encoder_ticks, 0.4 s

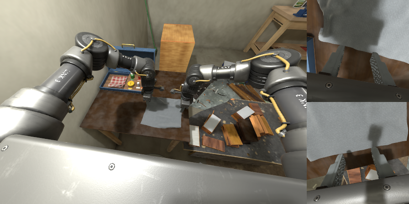R joints 89 14 -118 92 -62 -2 -99, 512 -133 65, 0 0 -100, 100 -5 0, 49. L joints 90 8 -120 85 -60 3 75, 532 101 65, 0 1 -100, -100 5 0, 49. Torso joints 794. Head 8 56. Camera 121 10 677, 55 8 -83, 14 -99 0
3065,2211,709,3100,1338,2027,917,49,3076,2139,680,3014,1362,2077,2898,49,794,2140,2686

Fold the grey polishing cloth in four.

3026,2213,700,3114,1354,1981,948,49,3040,2146,667,3029,1383,2036,2883,49,794,2140,2686
